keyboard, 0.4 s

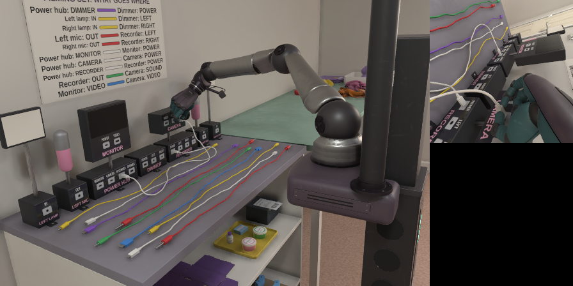R -166 355 1446, -46 85 24, -46 0 -89, 2, tips 19 34 106, 19 58 108, 6 45 63, -10 43 56, -22 42 51. Base. Camera 519, -1 30 95, 100 5 0

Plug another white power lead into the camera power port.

> a2 w1 x2 thumb 3 14 -11 index 4 -13 -11 middle 0 0 1
